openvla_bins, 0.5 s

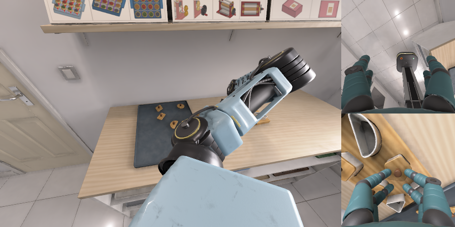R 343 24 732, -1 74 67, -50 58 -65, 25, tips 19 -21 131, 19 20 131, -19 18 131, -19 -18 130. L -529 263 106, 0 74 67, 34 -63 70, 112, tips 19 66 131, 19 -66 131, -19 -66 131, -19 66 131. Base. Head -70 42. Camera 578, 0 -74 -67

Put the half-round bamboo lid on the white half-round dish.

109 111 114 128 136 135 58 128 128 128 128 128 128 128 129 128 128 127 128 128 128 128 128 128 128 255 128 128 128 128 128 128 128 128 128 128 128 128 128 128 128 128 128
